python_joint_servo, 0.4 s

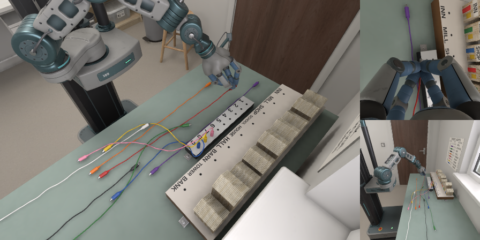R joints 63 -113 48 83 9 13 97, 564 281 840, 49 34 -81, 61 -79 4, 4, tips 0 -10 157, 12 0 157, 0 14 159, -12 0 159. Torso joints 553. Camera 841 -270 1404, -43 41 -80, 74 68 -5
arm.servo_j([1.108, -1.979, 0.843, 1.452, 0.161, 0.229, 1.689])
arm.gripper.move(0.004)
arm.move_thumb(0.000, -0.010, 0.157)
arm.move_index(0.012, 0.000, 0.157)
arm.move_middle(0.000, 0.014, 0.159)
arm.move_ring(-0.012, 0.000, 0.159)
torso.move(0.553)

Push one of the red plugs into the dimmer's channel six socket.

arm.servo_j([1.013, -1.930, 0.967, 1.364, 0.240, 0.155, 1.705])
arm.gripper.move(0.000)
arm.move_thumb(0.000, -0.006, 0.156)
arm.move_index(0.009, 0.000, 0.155)
arm.move_middle(0.000, 0.005, 0.155)
arm.move_ring(-0.003, 0.000, 0.155)
